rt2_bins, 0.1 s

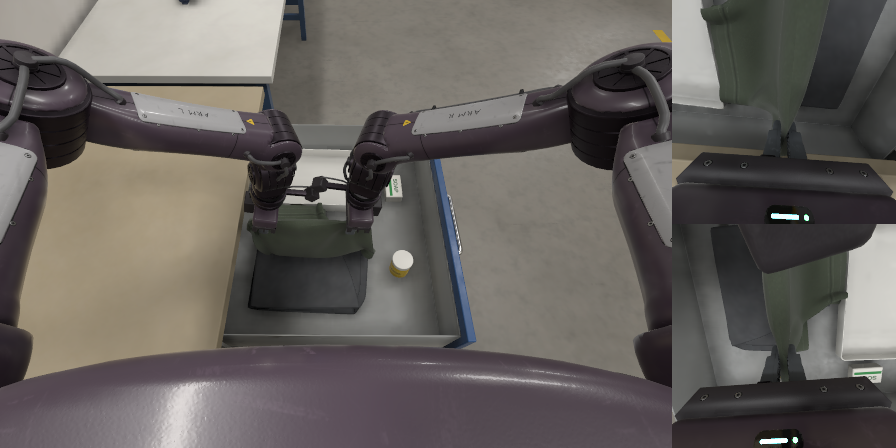R 488 -34 178, 0 14 -99, 100 1 0, 9. L 489 167 177, 0 25 -97, -100 -1 0, 8. Base. Head 0 60. Camera 124 -1 830, 49 0 -87, 0 -100 0

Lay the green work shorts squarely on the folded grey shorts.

0 123 128 125 129 126 127 241 124 128 124 131 126 128 242 128 128 128 128 128
